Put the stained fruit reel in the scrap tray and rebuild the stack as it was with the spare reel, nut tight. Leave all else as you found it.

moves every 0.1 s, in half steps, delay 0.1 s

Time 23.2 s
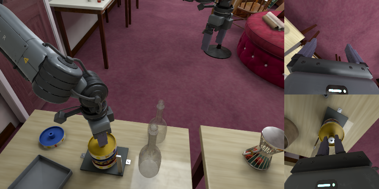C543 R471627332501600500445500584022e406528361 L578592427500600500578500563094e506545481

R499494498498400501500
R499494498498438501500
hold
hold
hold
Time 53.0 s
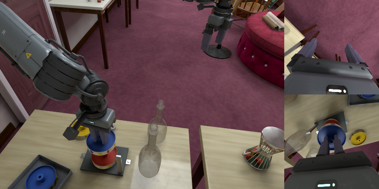C543 R470626332500600500405500530019e407525358 L578592427500600500578500563094e506545481

R500510500
R500522500
R500538500
R500550500
R500548500
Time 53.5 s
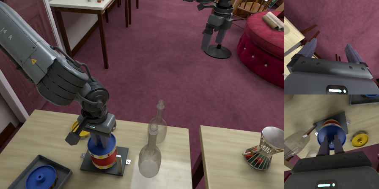C543 R470632332500600500405500530019e410526360 L578592427500600500578500563094e506545481

R500538500
R502526499
R500516500500500500522
R500508500
hold
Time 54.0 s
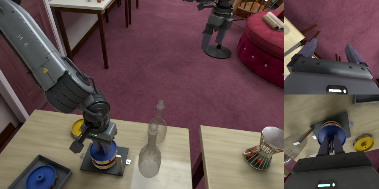C543 R470641332500600500405500530019e418526363 L578592427500600500578500563094e506545481

hold
hold
hold
hold
hold
R500486500500500500504
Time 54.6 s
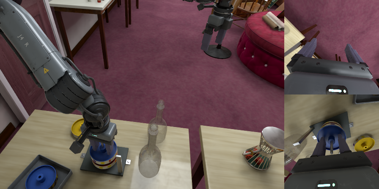C543 R470641332500600500405500530041e418526363 L578592427500600500578500563094e506545481

R500468500
R497440500
R497420502
R488422511
R477440526
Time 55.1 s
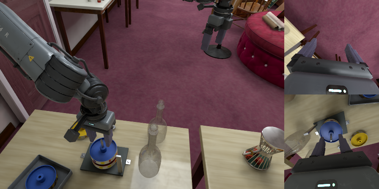C543 R470626332500600500405500530045e408526359 L578592427500600500578500563094e506545481

R464474545e439516511
R451510559
R445540568
R444556569
R444562569
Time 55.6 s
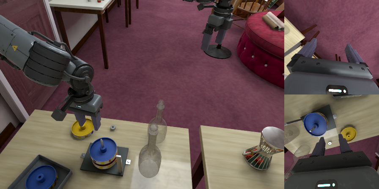C543 R458626347500600500405500530045e391530362 L578592427500600500578500563094e506545481

R444562569
R449556563
R456548553
R471538532
R488530514
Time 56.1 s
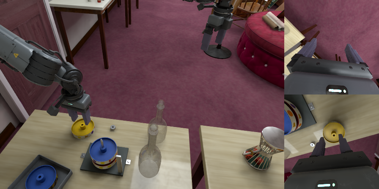C543 R444642364499600500405499530045e378533370 L578592427500600500578500563094e506545481

R498516504
hold
hold
hold
R502508499
R502518499
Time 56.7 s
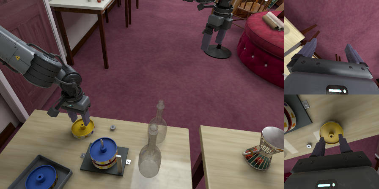C543 R443645365500600500405500530045e378534371 L578592427500600500578500563094e506545481

R500528500
R500534500
R501530502
R500520500499500498460
R500512500499500498460
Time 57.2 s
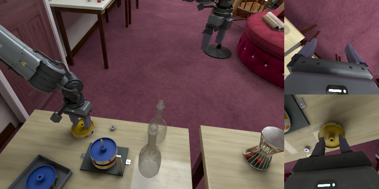C543 R443652365500600500405500530045e382536372 L578592427500600500578500563094e506545481

R498506501500500500460
hold
R500500500500500500468
hold
hold
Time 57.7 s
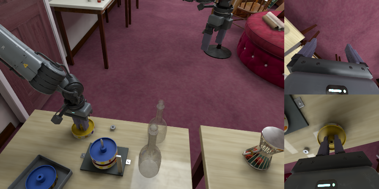C543 R443654365500600500405500530020e383536373 L578592427500600500578500563094e506545481

R500500500
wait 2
R505490494
R511476485
R522454472
R529436462
R536424455
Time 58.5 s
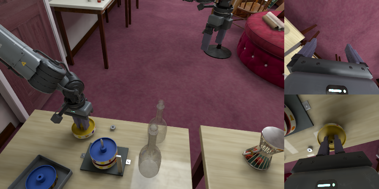C543 R446648362500600500405500530020e382535371 L578592427500600500578500563094e506545481

R540420452
R541418451
R540418452
R540420452
R541420451
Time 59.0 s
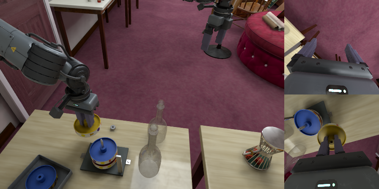C543 R456626348500600500405500530020e387530363 L578592427500600500578500563094e506545481

R541422451
R538430453
R534456459
R529488465
R520524476
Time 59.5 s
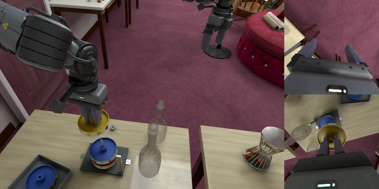C543 R467607335500600500405500530020e398524356 L578592427500600500578500563094e506545481

R511550485
R505548494
R502534499
R500518500
hold
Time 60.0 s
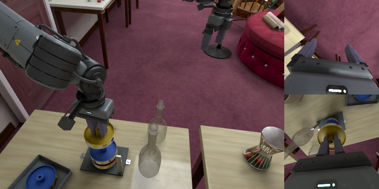C543 R470617332500600500405500530020e404524356 L578592427500600500578500563094e506545481

hold
hold
R500510500
R500520500
R501526502
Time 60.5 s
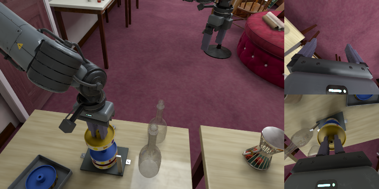C543 R470619332500600500405500530020e404525357 L578592427500600500578500563094e506545481

R500528500
R500526500
R500520500
R500510500
hold
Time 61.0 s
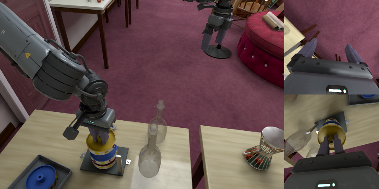C543 R470626332500600500405500530020e407525358 L578592427500600500578500563094e506545481

hold
R499508498
R500516500
R500522500
R500524500
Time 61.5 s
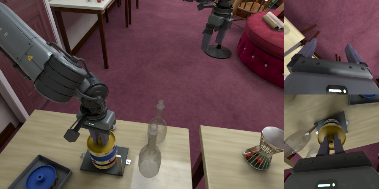C543 R470628332500600500405500530020e408526359 L578592427500600500578500563094e506545481

R500520500
R500514500500500500521
hold
hold
hold
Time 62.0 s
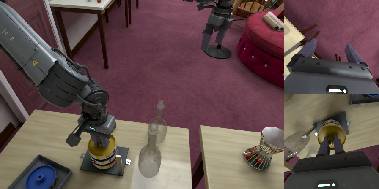C543 R470632332500600500405500530022e410526360 L578592427500600500578500563094e506545481

hold
hold
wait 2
R500488500500500500504
R501470502
R501452509
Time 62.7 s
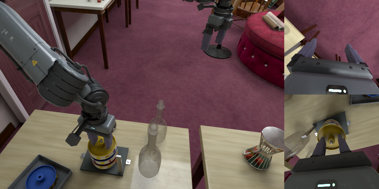C543 R470631332500600500405500530041e409526360 L578592427500600500578500563094e506545481

R501444519
R503466535
R505496553
R507534569
R509560575
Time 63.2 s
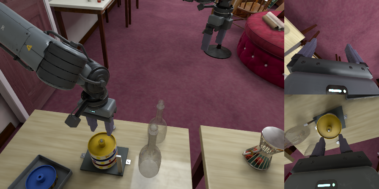C543 R471622339500600500405500530045e403527360 L578592427500600500578500563094e506545481

R508572577
R507572576
R506568571
R505562563
R505546538
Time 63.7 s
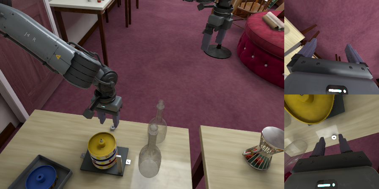C543 R473641360500600500405500530045e406534370 L578592427500600500578500563094e506545481

R502532516
R501516502
hold
hold
hold
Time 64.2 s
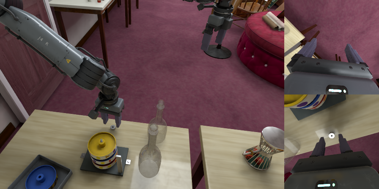C543 R474648366500600500405500530045e409536374 L578592427500600500578500563094e506545481

R500508500
R500516500
R500528500
R500536500
R498530501
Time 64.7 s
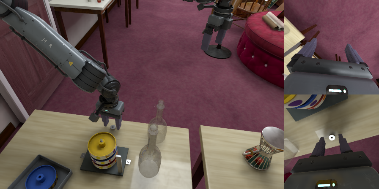C543 R474653365500600500405500530045e412536376 L578592427500600500578500563094e506545481

R500520500500500500460
R500512497500500500460
R500504500498500501460
R501500502
R500502500500500500500
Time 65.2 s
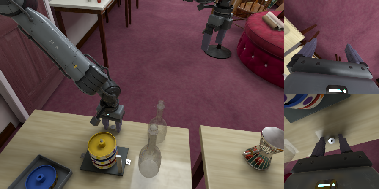C543 R474657366500600500405500530041e418536378 L578592427500600500578500563094e506545481

R500500500500500500466
hold
hold
hold
hold
R502488499
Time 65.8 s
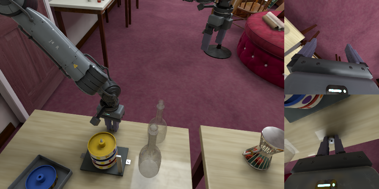C543 R474657366500600500405500530022e418536379 L578592427500600500578500563094e506545481

R500472500
R499448498
R498424497
R498410487
R497408475
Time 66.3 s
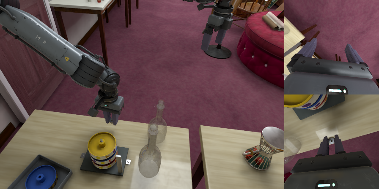C543 R474643365500600499405500530022e408536373 L578592427500600500578500563094e506545481

R497416453
R493430431
R492448415
R491466408
R491476411
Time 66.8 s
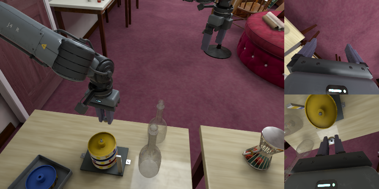C543 R472624348500600500405500530022e401531364 L578592427500600500578500563094e506545481

R492482420
R494490440
R497496465
R498498487
hold
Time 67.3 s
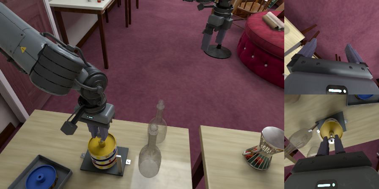C543 R470621332500600500405500530022e405525358 L578592427500600500578500563094e506545481

R500500500
hold
R500502500
R500510500
R500520500
R501522502
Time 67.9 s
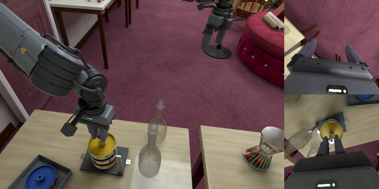C543 R470622331500600500405500530022e405525358 L578592427500600500578500563094e506545481

R503520500
R502518499
R500516500
R500510500
hold
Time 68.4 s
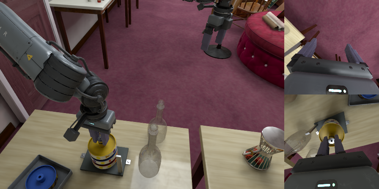C543 R470627332500600500405500530022e407526359 L578592427500600500578500563094e506545481

hold
R500506500500546500500
R500506500500594500500e492526530
R500506500500608500500
R500506500499610498500
R500506500499610498500
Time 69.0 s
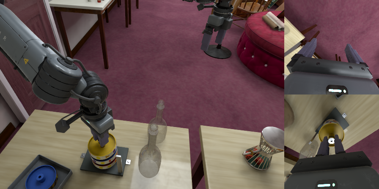C543 R470627332500600500434500575022e407530363 L578592427500600500578500563094e506545481

R500504500500610500500
R500504500500612500500
R500504500500610500500
R500504500500610500500
R500504500499610498500
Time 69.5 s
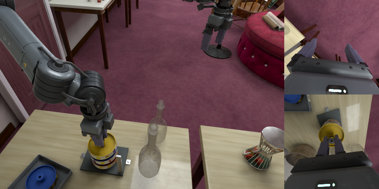C543 R470627332500600500532500595022e406537374 L578592427500600500578500563094e506545481

R500504500499610498500
R500504500500612500500
R500504500500612500500
R500504500500610500500
R500504500500610500500
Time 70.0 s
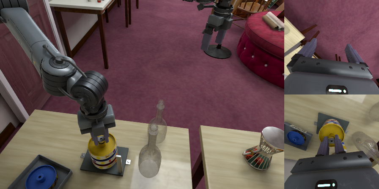C543 R470627332500600500598500520022e407542387 L578592427500600500578500563094e506545481

R500504500499610498500
R500504500499610498500
R500502500500610500500
R500502500502610499500
R500502500499610498500
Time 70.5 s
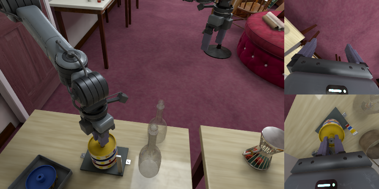C543 R470627332499600500566500425022e413543395 L578592427500600500578500563094e506545481

R500502500499610498500
R500502500499610498500e534490510
R500502500500610500500
R500502500500612500500
R500502500499610498500e528492505
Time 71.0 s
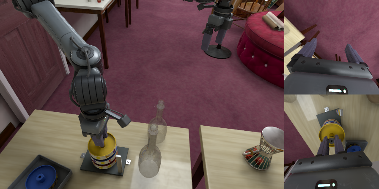C543 R470627332500600500469500405022e422541398 L578592427500600500578500563094e506545481

R500502500499610498500e507498503
R500502500500610500500e500500500
R500502500500602500500e502500499
R500502500500562500500
hold
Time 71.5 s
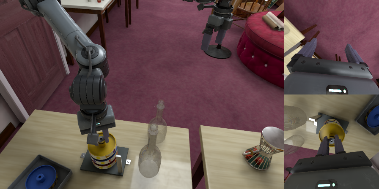C543 R470627332500600500402500478022e426540399 L578592427500600500578500563094e506545481

hold
R500502500500498500510
R500502500500488500509
R500502500500450500500e496502501
R500502500500410500500
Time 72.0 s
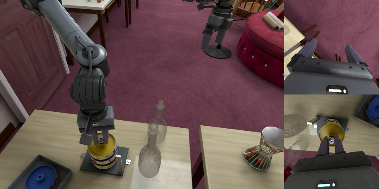C543 R470627332500600500401500484022e426539399 L578592427500600500578500563094e506545481

R500498500500394500500
R497498500500392500500
R500500500500392500500
R500500500502392499500
R500500500502394499500
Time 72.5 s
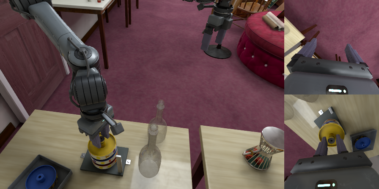C543 R470627332499600500457499410031e418542398 L578592427500600500578500563094e506545481

R500500500499394498500
R500500500500394500500
R500500500502392499500
R502500499502392499500e478496472
R500500500500394500500
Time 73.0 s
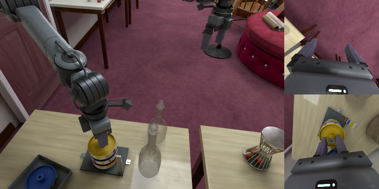C543 R470627332500600500557500418031e411543393 L578592427500600500578500563094e506545481

R499500498500394500500
R500500500502394499500
R500500500502394499500
R502498499500394500500e493482451
R500500500501394502500
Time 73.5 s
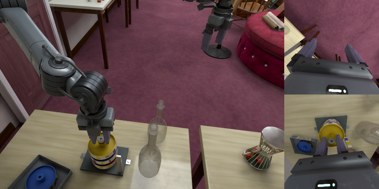C543 R470627332500600499600500507031e406541384 L578592427500600500578500563094e506545481

R500500500501392502500
R500500500502394499500
R500498500502394499500
R500498500500394500500
R502500499500392500500
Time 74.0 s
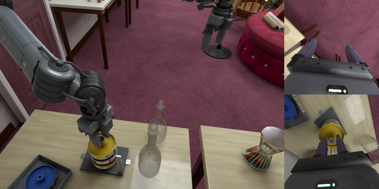C543 R470627332500600500545500589031e405535371 L578592427500600500578500563094e506545481

R500500500501392502500
R500500500501394502500
R500500500500394500500
R500500500500392500500
R500498500500392500500
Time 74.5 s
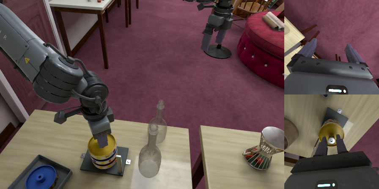C543 R470627332500600500446500584031e407528361 L578592427500600500578500563094e506545481

R502498499500400500482
R500500500500442500500
R500500500500492500500
R501500502502546499500
R501500502502590499500
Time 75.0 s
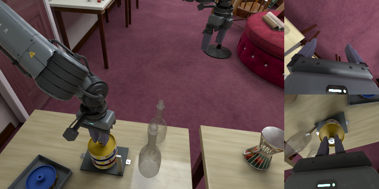C543 R470627331500600499406500533022e408523357 L578592427500600500578500563094e506545481

R501500502500606500500
R501500502500608500500
R501500502500608500500
R503500500502608499500
R503500500502608499500
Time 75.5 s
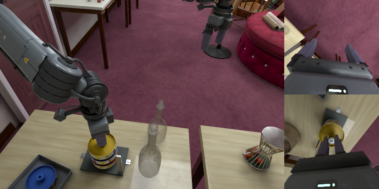C543 R470627332500600500472500596022e406529363 L578592427500600500578500563094e506545481

R503500500500608500500
R503500500500608500500
R502500499499608498500
R502500499499608498500
R502500499500608500500
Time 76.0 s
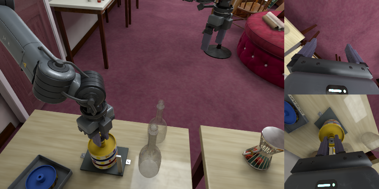C543 R470627332500600500569500572022e406536374 L578592427500600500578500563094e506545481

R502500499500608500500
R502500499500608500500
R502500499499608498500
R502500499499608498500
R499502498500608500500
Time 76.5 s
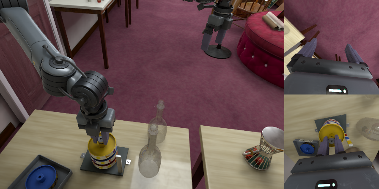C543 R470627332500600500597500477022e407542386 L578592427500600500578500563094e506545481

R499502498500608500500
R499502498500608500500
R499502498500608500500
R500502500500608500500e520500518
R500502500500606500500
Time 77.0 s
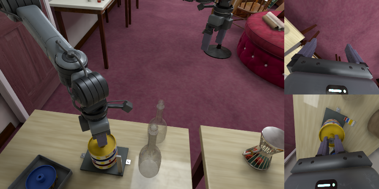C543 R471627332500600500528500404022e413543395 L578592427500600500578500563094e506545481

R498502501500606500500
R498502501500608500500
R498502501500608500500
R498502501500608500500e537488508
R498502501500608500500e531488505
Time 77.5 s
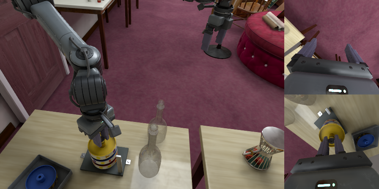C543 R470627332500600500432500427022e422541398 L578592427500600500578500563094e506545481

R500502503500598500500e520492503
R500502503500560500500
R500502503500520500500
hold
hold
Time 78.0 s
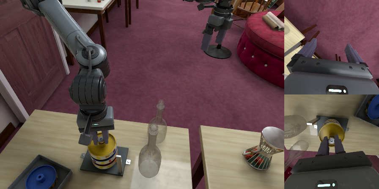C543 R470627331500600500401500488022e427539399 L578592427500600500578500563094e506545481

R500502503500496500510
R500502503500486500508
R500502503500448500500e493502500
R500502503500410500500
R500502503498392501500
